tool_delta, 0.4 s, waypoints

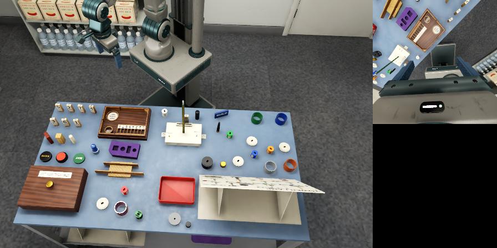R -307 859 862, 0 100 0, -72 0 70, 110. Base. Camera 1234, 0 84 54, 100 0 0

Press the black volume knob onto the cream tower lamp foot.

B524503635
